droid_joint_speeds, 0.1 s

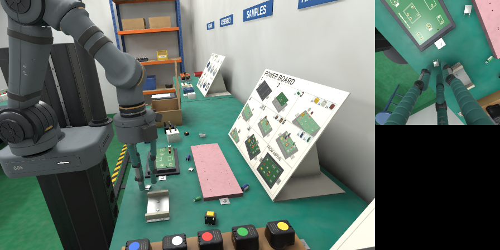R joints -27 -54 15 127 -11 45 62, 241 351 35, 0 1 -100, -13 99 1, 29. Torso joints 663. Base. Camera 775 440 396, -93 7 -36, 10 99 -7

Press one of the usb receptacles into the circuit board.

[0.02, -0.04, 0.11, 0.11, 0.07, -0.26, 0.08, 0.77, 0.000, 0.000, 0.000, 0.00]
